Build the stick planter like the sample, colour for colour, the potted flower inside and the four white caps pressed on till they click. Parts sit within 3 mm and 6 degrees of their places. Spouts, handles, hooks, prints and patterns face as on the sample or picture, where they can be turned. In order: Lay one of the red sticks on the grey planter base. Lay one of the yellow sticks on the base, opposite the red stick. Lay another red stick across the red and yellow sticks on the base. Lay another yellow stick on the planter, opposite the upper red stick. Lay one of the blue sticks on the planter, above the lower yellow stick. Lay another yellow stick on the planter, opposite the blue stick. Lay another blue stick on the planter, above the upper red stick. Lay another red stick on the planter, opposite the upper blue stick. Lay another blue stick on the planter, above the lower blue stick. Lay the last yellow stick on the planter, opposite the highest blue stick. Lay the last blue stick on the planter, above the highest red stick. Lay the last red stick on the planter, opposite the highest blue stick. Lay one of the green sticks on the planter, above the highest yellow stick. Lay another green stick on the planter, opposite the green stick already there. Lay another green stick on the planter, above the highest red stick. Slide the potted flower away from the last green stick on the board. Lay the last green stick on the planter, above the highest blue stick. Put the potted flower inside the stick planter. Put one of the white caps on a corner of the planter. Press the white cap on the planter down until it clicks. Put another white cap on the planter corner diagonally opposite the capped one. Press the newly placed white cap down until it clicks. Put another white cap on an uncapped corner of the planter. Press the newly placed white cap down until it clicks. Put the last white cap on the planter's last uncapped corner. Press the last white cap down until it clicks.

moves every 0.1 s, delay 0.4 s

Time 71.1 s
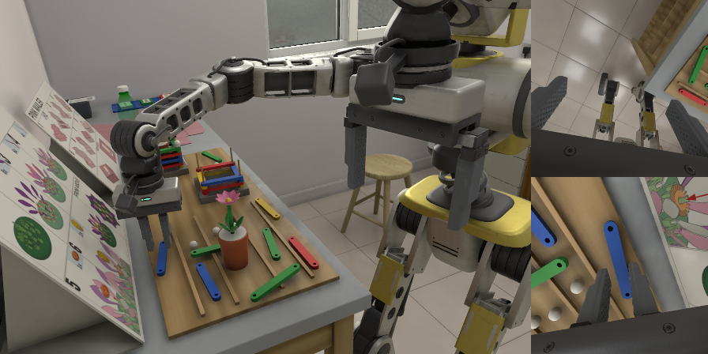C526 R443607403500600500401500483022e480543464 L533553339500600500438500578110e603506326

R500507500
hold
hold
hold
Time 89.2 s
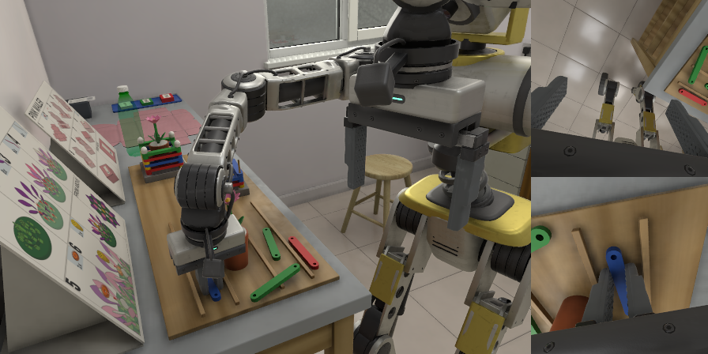C526 R469613380491598518410500456015e487546440 L533553339500600500438500578110e603506326

R498438516501501500500
R496444527501509500500
R494453538500518500500e495473533
R492470551500525500500e494476546
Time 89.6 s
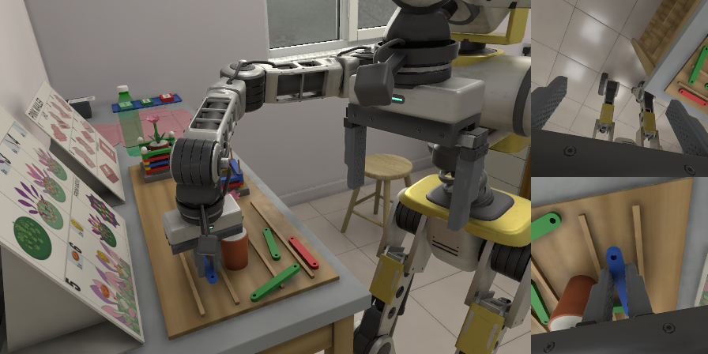C526 R469601380491598517410500456015e486540442 L533553339500600500438500578110e603506326

R491487560501529499500
R491498564501531499500
R490503565500533500500
R491505564500535500500
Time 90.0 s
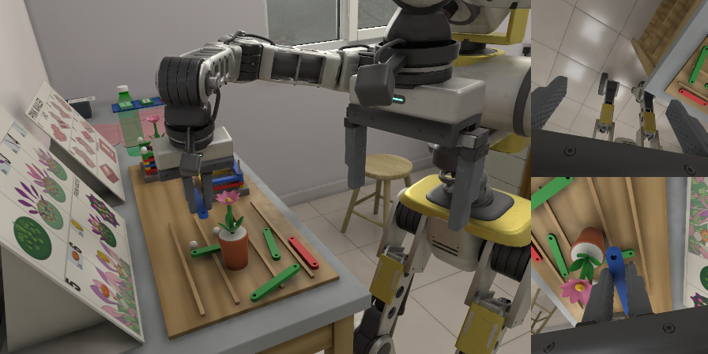C526 R468576391493598518405499468015e485528452 L533553339500600500438500578110e603506326

R491505564501535499500
R490504564501535499500
R490504563500535500500
R490504563500534500500
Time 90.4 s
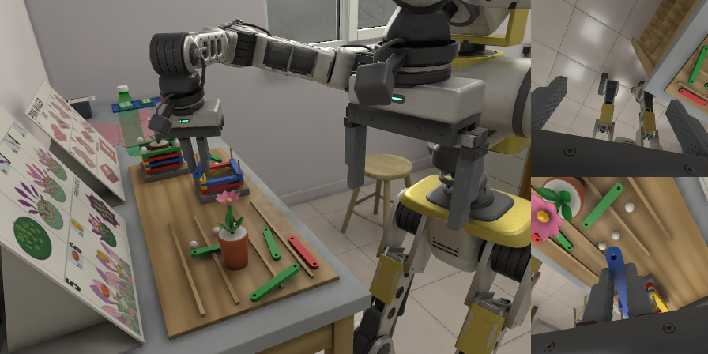C526 R465573418502598519401500514015e483526477 L533553339500600500438500578110e603506326

R490505563501533500500
R490509562501531500500
R490514558501528500500
R492521543501522500500
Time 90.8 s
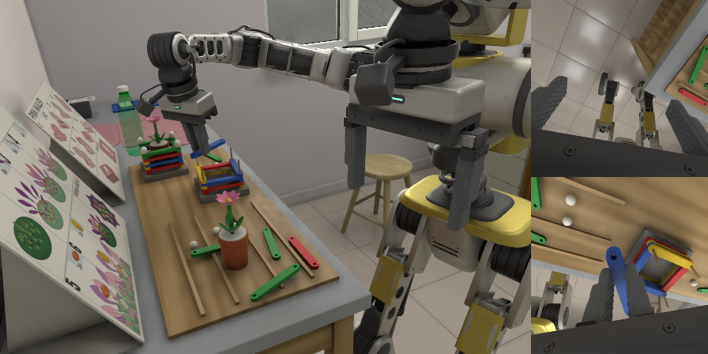C526 R461575446512598515422500562015e487532501 L533553339500600500438500578110e603506326

R495525526500515500500
R498517511500507500500
R500506503
hold
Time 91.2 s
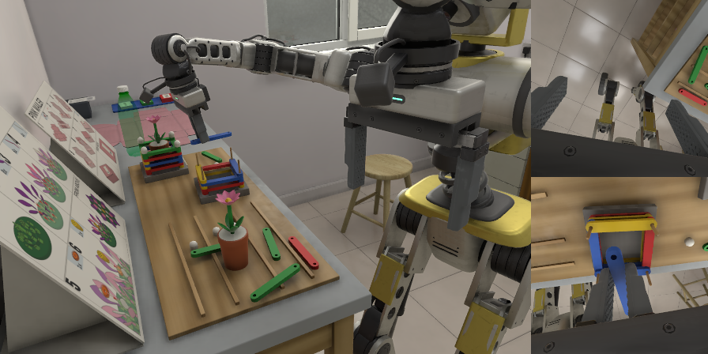C526 R458579473518598508458500591015e497541519 L533553339500600500438500578110e603506326

R500500500
R499501501500500500500
R498503505
R497506509
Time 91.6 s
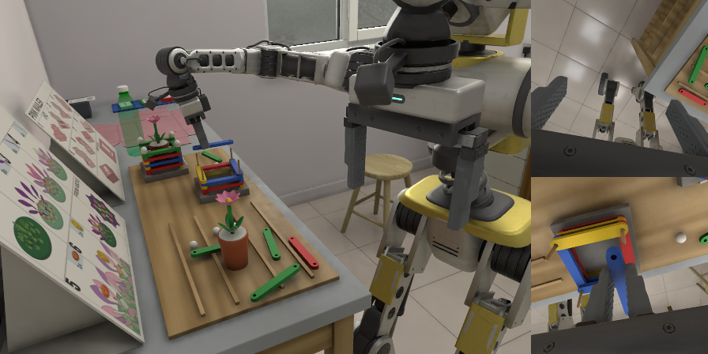C526 R457586480519598505471500596015e500544523 L533553339500600500438500578110e603506326

R498508507
R499508502
R500507500
R500508500
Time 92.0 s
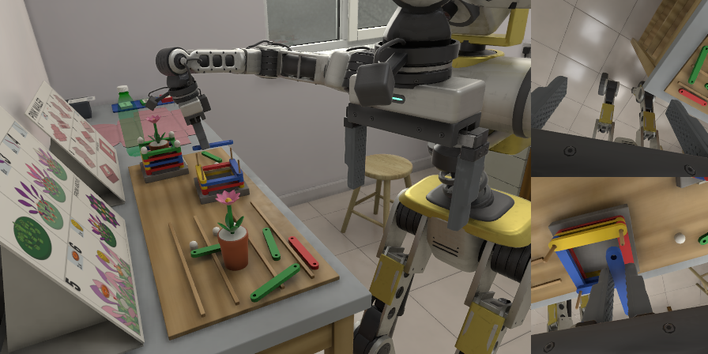C526 R457587481519598505471500596015e501544524 L533553339500600500438500578110e603506326

R500513500
R500518500
R500517500
R500514500
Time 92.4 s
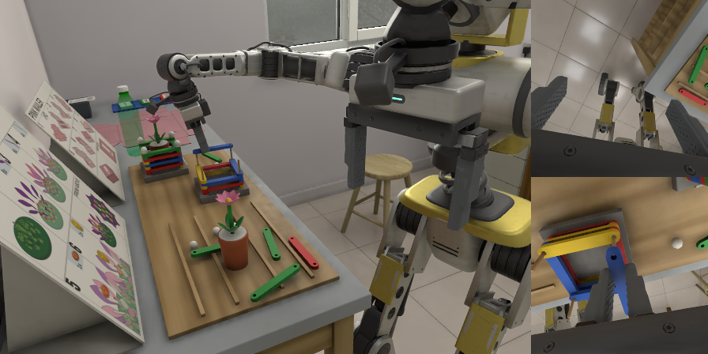C526 R456590483519598505471500596015e501545524 L533553339500600500438500578110e603506326

R500508500
hold
hold
hold
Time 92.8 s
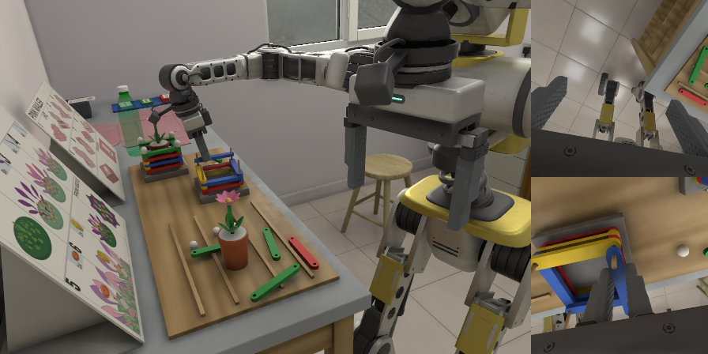C526 R456597483519598505471500596015e502546525 L533553339500600500438500578110e603506326

R500500500500500500510
R500500500500500500507
hold
hold
R500497499500499500500
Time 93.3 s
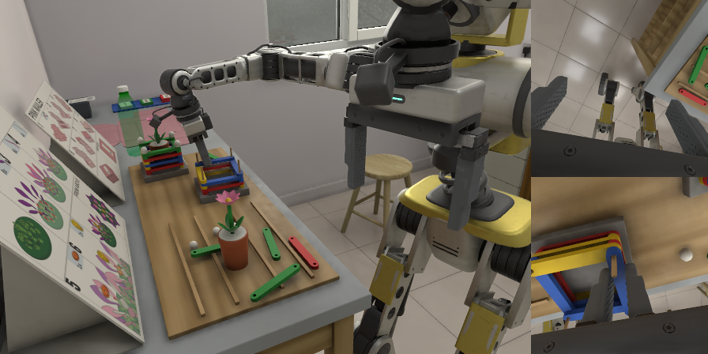C526 R456599483519598505471500596015e502546525 L533553339500600500438500578110e603506326

R503484496500495501500
R508472490500489501500
R520475476499479502500
R532487461498470503500
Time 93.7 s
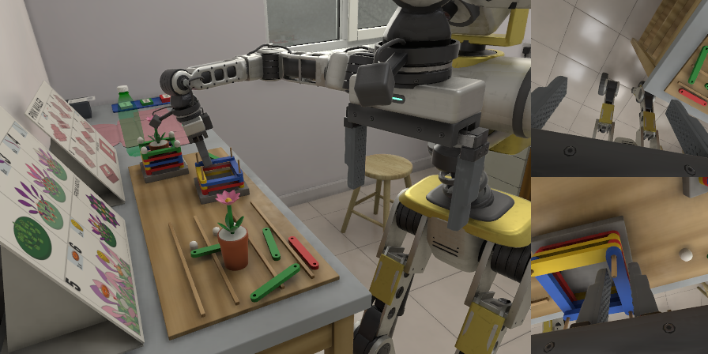C526 R456599483519598505471500596022e502546525 L533553339500600500438500578110e603506326

R537500456498465503500e493493491
R536508456498463502500e491491488
R534511457497463502500e488492485
R534512458496463501500e487492482
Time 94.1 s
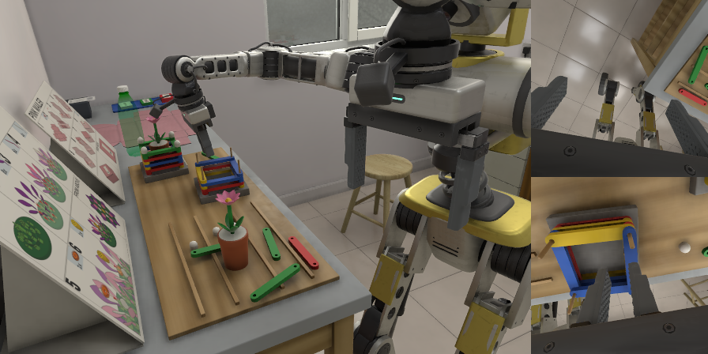C526 R460590477516598508455500589022e501545524 L533553339500600500438500578110e603506326

R534513459496463500500e485490477
R534512458495463500500e484490473
R534512457495463500500e483490468
R535513456496463499500
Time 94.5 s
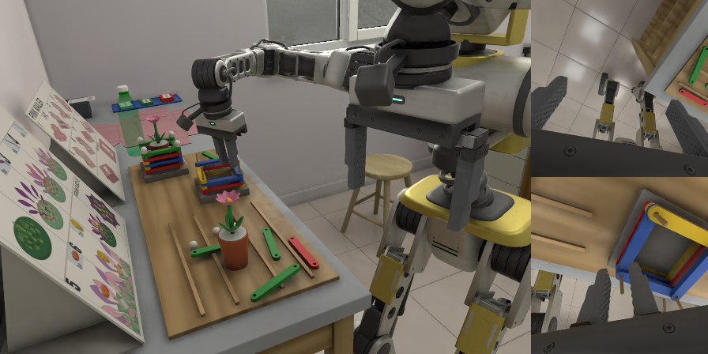C526 R475592458506599511415499553022e497542519 L533553339500600500438500578110e603506326

R537515454496463499500
R538517454496465498500
R532519462496472498500
R522519472497480498500e493502465
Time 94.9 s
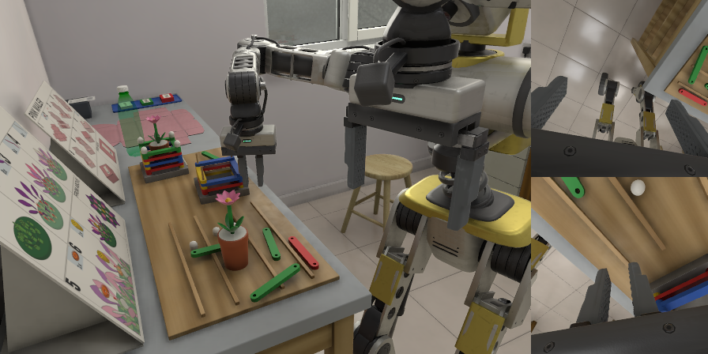C526 R489597440500600507400500501022e490537508 L533553339500600500438500578110e603506326

R512512485498489499500
hold
hold
hold
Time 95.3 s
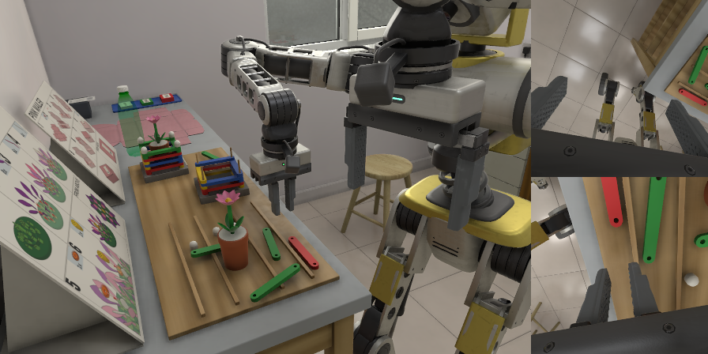C526 R504604421499600502412500452022e482536488 L533553339500600500438500578110e603506326

hold
R499508500
R500516500
R500517500
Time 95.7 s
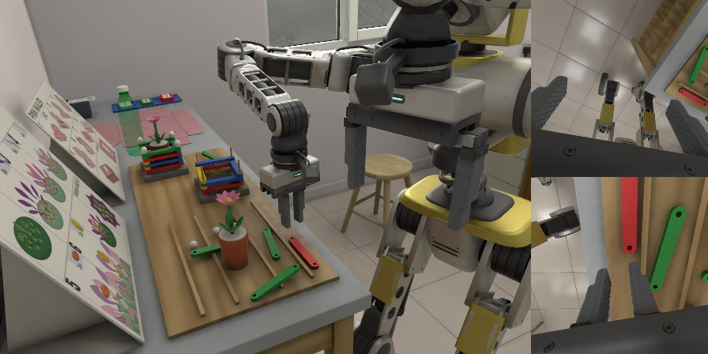C526 R507607417500600500417500444022e481536483 L533553339500600500438500578110e603506326

R500512499
R502506498
R504502497
R507500495
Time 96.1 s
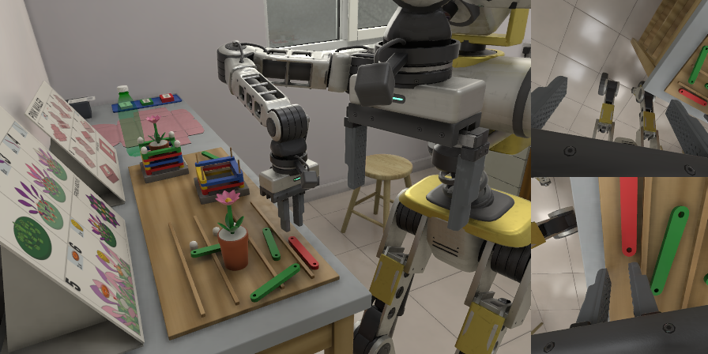C526 R507610417500600500417500444022e481538482 L533553339500600500438500578110e603506326

R511499494
R514499491
R517500489
R518500489
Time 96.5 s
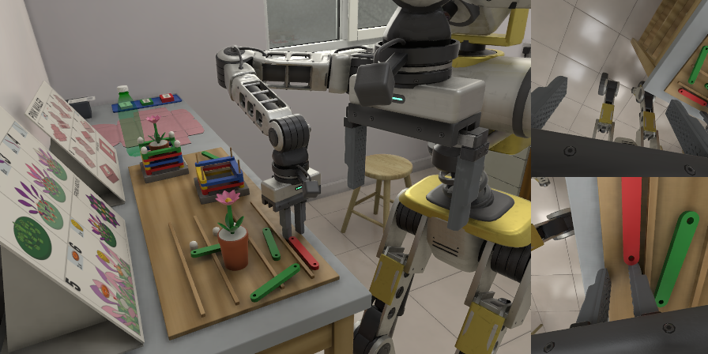C526 R507613416500600500417500444022e481539481 L533553339500600500438500578110e603506326

R519500489
R518500489
R517500488e503497477
R516500489
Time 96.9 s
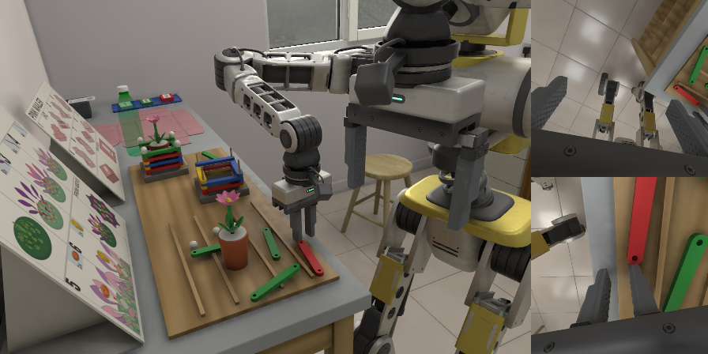C526 R513613413500600500417500444022e480539474 L533553339500600500438500578110e603506326

R514500491
R509499495
R503497498
R500492500
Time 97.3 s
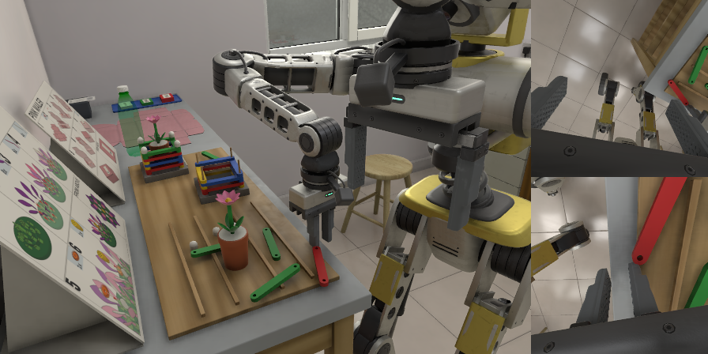C526 R521613408500600500417500444022e481539464 L533553339500600500438500578110e603506326

R499488499500501500500
R496489490500509500500
R493493480500517500500
R491495475500524500500
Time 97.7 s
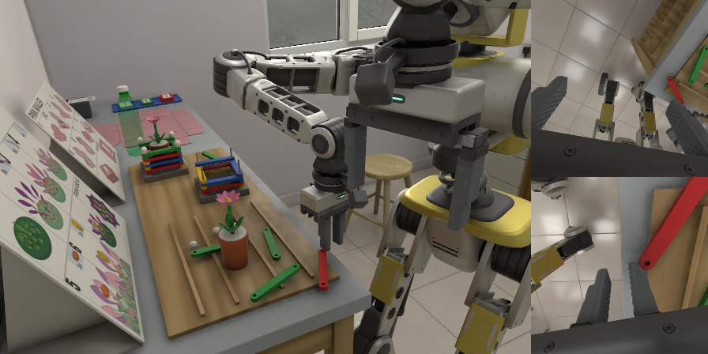C526 R525613405500600500417500444022e481539459 L533553339500600500438500578110e603506326

R491495474500528500500
R492496476500527500500
R493497479500523500500e504497487
R496498487500513500500e503495492
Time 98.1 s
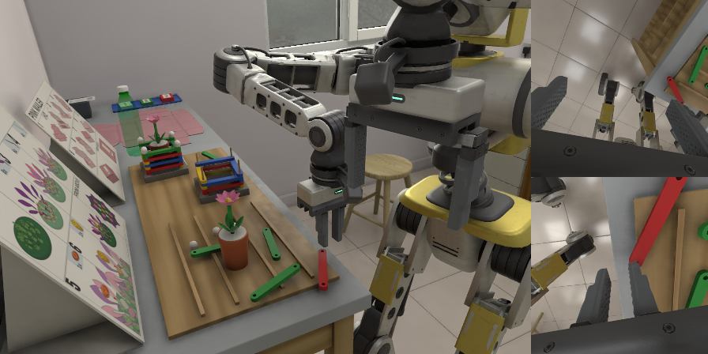C526 R523609401500600500410500455022e482537457 L533553339500600500438500578110e603506326

R498499495e501496498
R500500500500501500500e500500500
hold
hold
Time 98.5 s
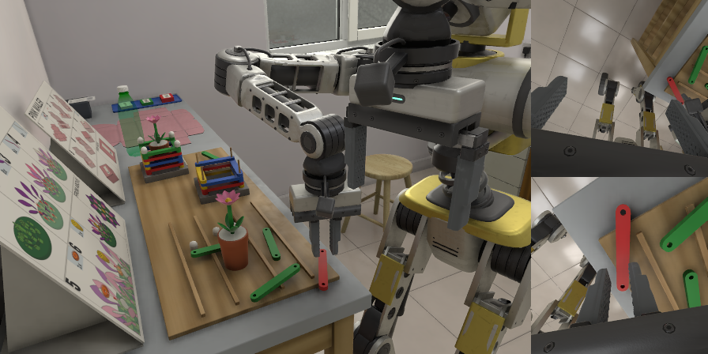C526 R519607390500600500400500493022e484536451 L533553339500600500438500578110e603506326

R499500500500507500500
R498500501500514500500
R498500501500512500500
hold
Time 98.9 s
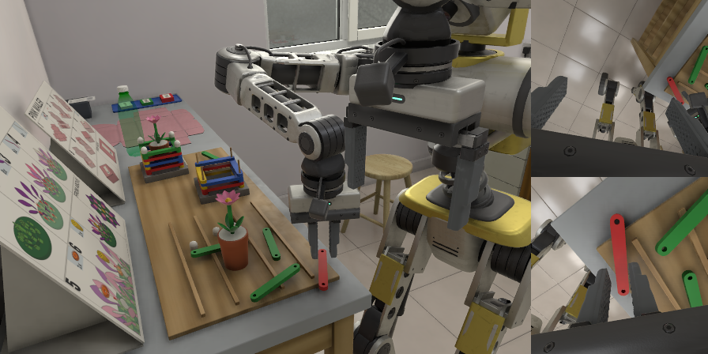C526 R519606389500600500400500497022e484535450 L533553339500600500438500578110e603506326

hold
R500504500
R500508500
R501510500
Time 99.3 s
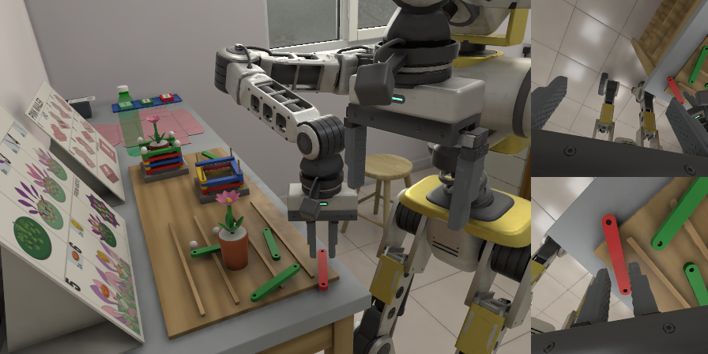C526 R518606390500600500401500511022e484535451 L533553339500600500438500578110e603506326

R500511499
R500512500
R500511500
R500506500
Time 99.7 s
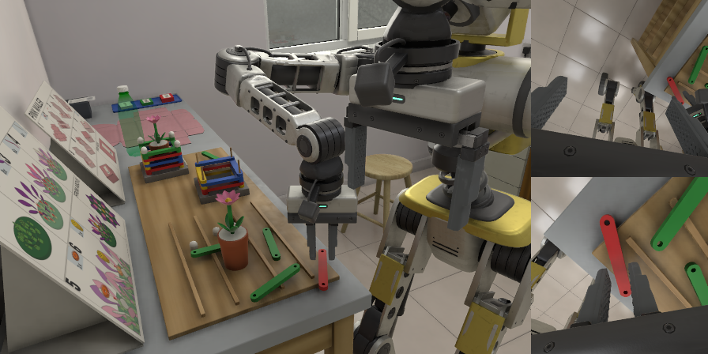C526 R518608390500600500401500512022e484536450 L533553339500600500438500578110e603506326

hold
hold
R500500500500500500489
hold
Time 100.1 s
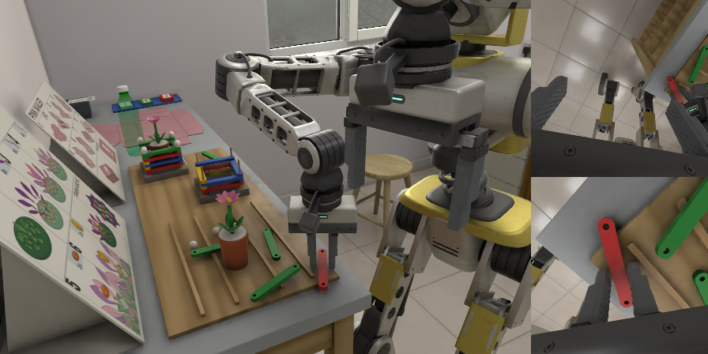C526 R518613390500600500401500511022e484539450 L533553339500600500438500578110e603506326

hold
hold
R500499500
R500496500
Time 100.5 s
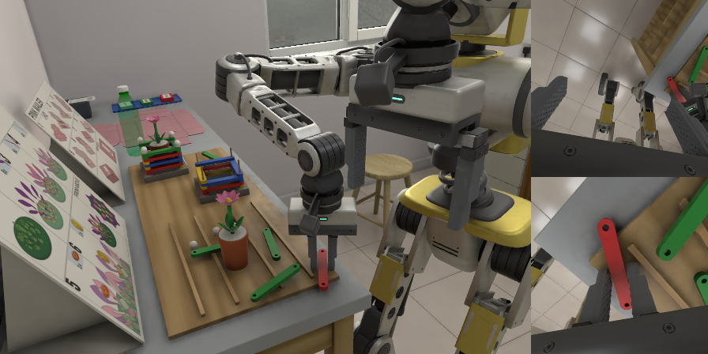C526 R518613389500600500401500512014e484539450 L533553339500600500438500578110e603506326

R498491503499501500500
R488483516500506500500
R477476531500512500500
R469477542500518500500
R465481548500523500500e496491564
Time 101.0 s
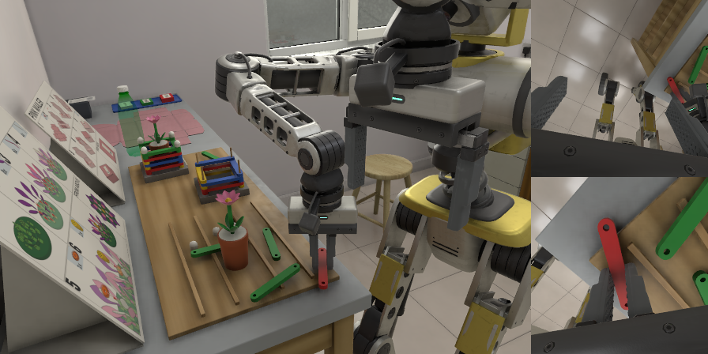C526 R518612390500600500401500512015e484539450 L533553339500600500438500578110e603506326

R463484550501525500500e501494567
R463485551501526500500e507500566
R463485551501527500500e513503563
R463485551501528500500
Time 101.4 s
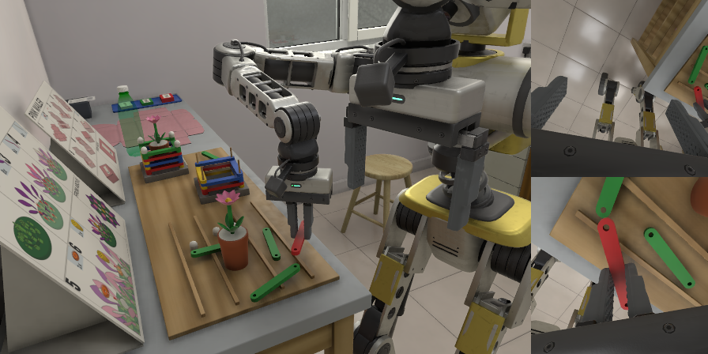C526 R508603404500600499405500532015e481535466 L533553339500600500438500578110e603506326

R463485551501528500500
R462485552501527500500
R461485551501525500500
R462486550501523500500
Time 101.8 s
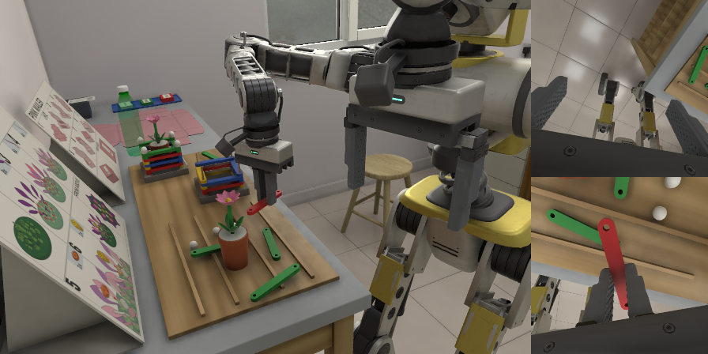C526 R493596426500600499425501566015e485534495 L533553339500600500438500578110e603506326

R468488542501519501500
R476491532501513501500
R486495518501507500500
R495498506
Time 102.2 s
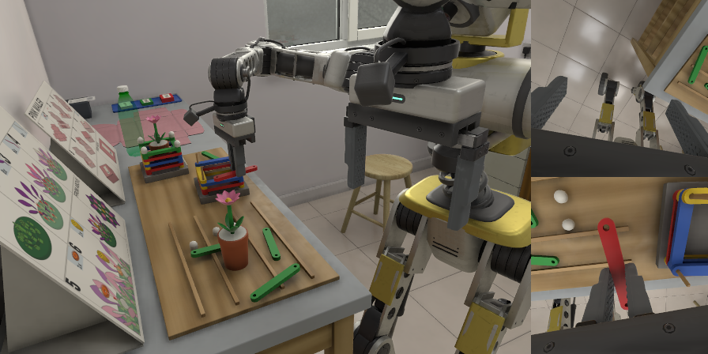C526 R478590449501600499456501590015e495540517 L533553339500600500438500578110e603506326

hold
hold
hold
R498503505
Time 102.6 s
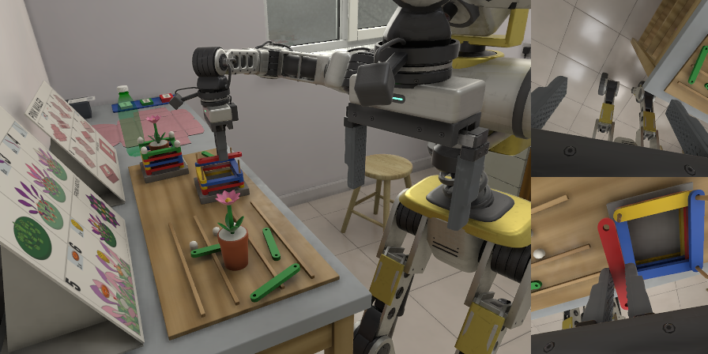C526 R470587461501600499472501596015e501544524 L533553339500600500438500578110e603506326

R497507509
R498508508
R499507503
R500507500
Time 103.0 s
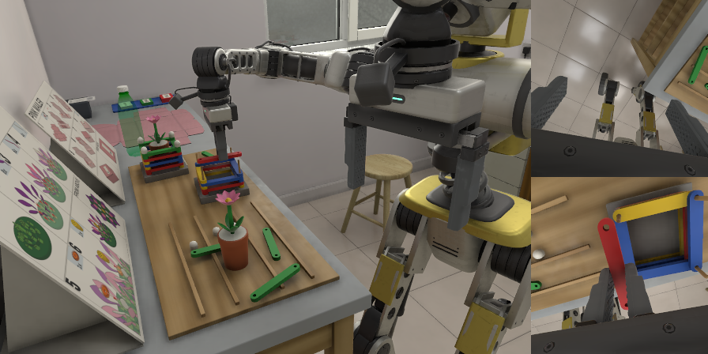C526 R469587461500600500472500596015e501544524 L533553339500600500438500578110e603506326

R500509500
R500513500
R500517500
R500518500
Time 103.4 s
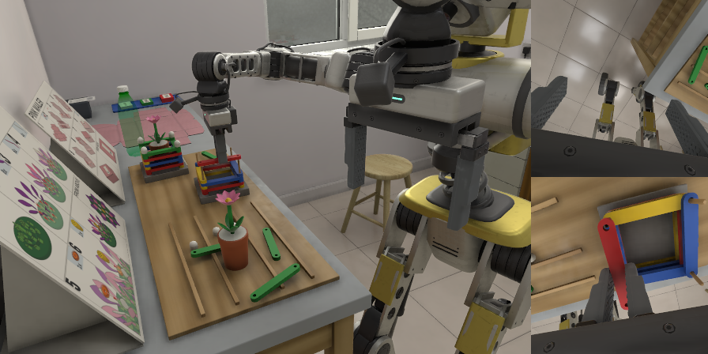C526 R469590463500600500472500596015e503546526 L533553339500600500438500578110e603506326

R500514500
R500508500
hold
hold
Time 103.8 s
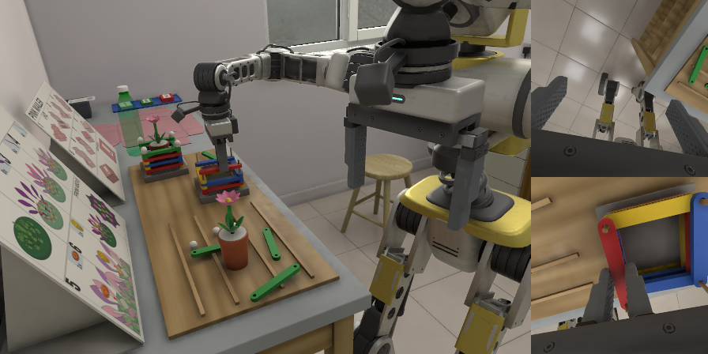C526 R469596463500600500472500596015e503546526 L533553339500600500438500578110e603506326

hold
R500500500500500500510
R500500500500500500507
hold
hold
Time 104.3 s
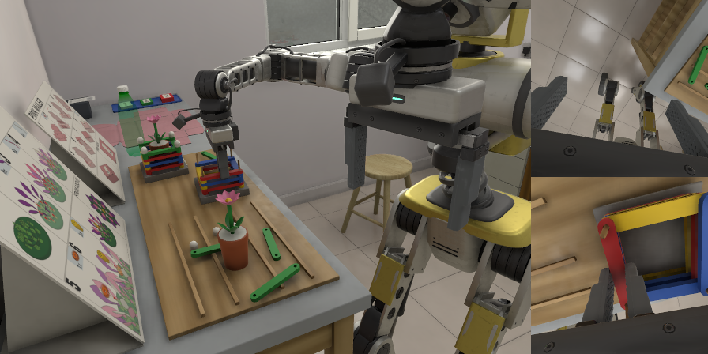C526 R469599463500600500472500596015e503547526 L533553339500600500438500578110e603506326

R499493503500501500500
R498482508500504500500
R494479521500510500500
R488486539500517500500
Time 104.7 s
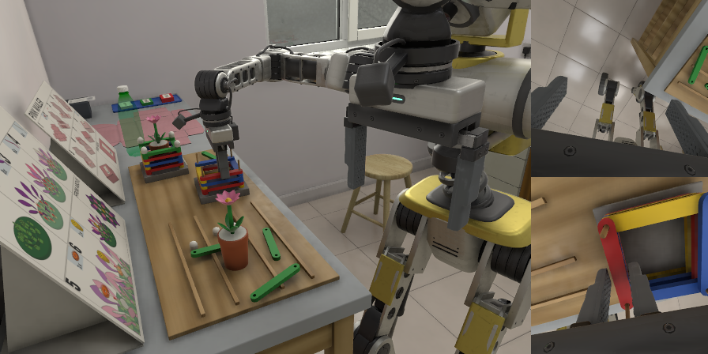C526 R469599463500600500472500596022e503547526 L533553339500600500438500578110e603506326

R484495551500524500500
R483502555500527500500e525516517
R484506555501529500500
R484507554501530500500
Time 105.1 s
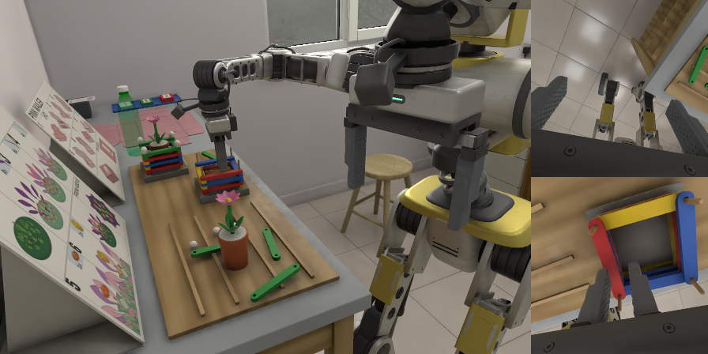C526 R468593467500600500478500598022e505547528 L533553339500600500438500578110e603506326

R484508555501530500500
R483508555500529500500
R483511554501528500500e509507504
R484516552501527501500
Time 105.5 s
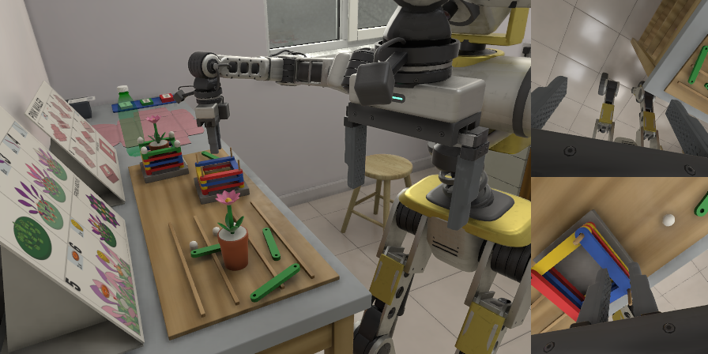C526 R461593490500600499517501598022e516553535 L533553339500600500438500578110e603506326

R487521542501522501500
R492524527501516500500
R495520513500510500500
hold
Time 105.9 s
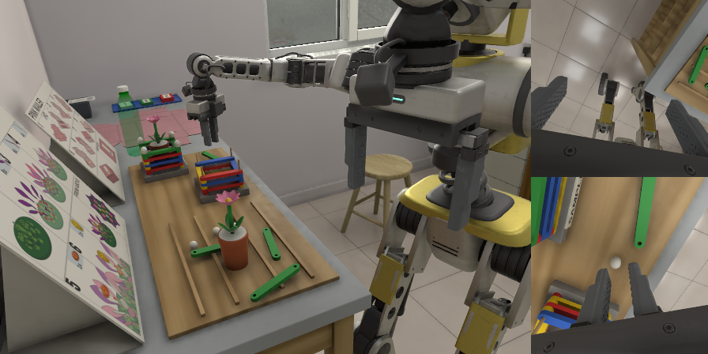C526 R455597514501600499558500582022e521556538 L533553339500600500438500578110e603506326

R499502500
hold
hold
hold
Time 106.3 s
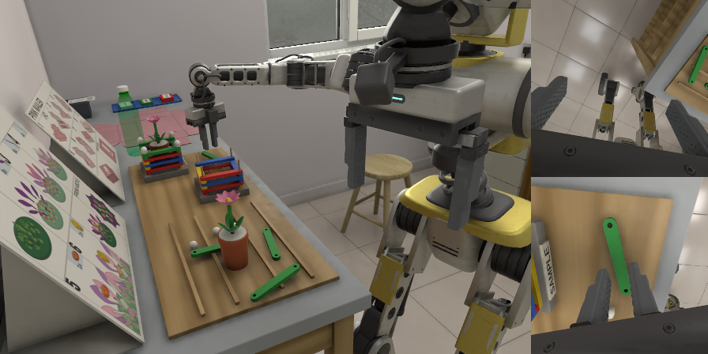C526 R451606528501600499577500564022e522557539 L533553339500600500438500578110e603506326

R500508500
R500516500
R500517500e502504500
R500513499
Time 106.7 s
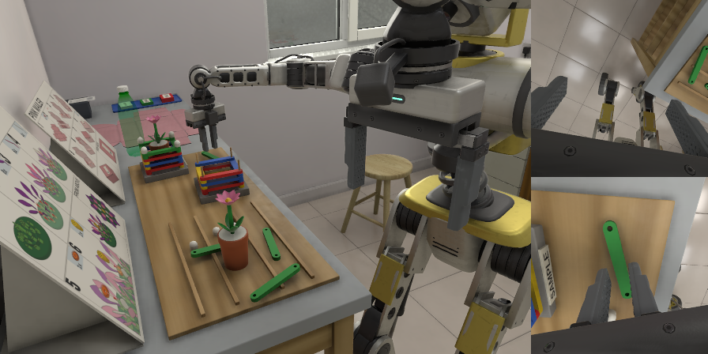C526 R451607528500600500577500563022e522557539 L533553339500600500438500578110e603506326

R500507500
hold
hold
R500500500500500500490
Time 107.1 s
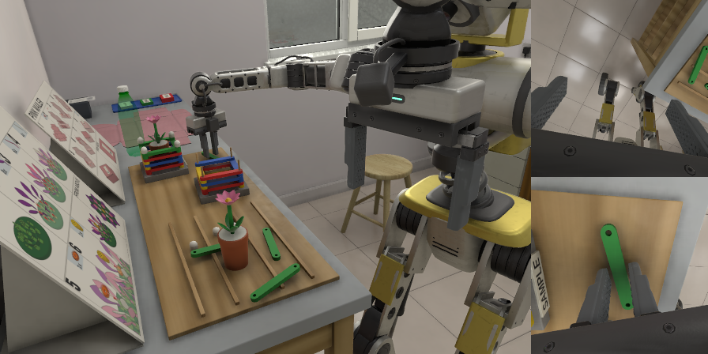C526 R451612528500600500577500564022e522557539 L533553339500600500438500578110e603506326

hold
hold
hold
R500499500
R500496500
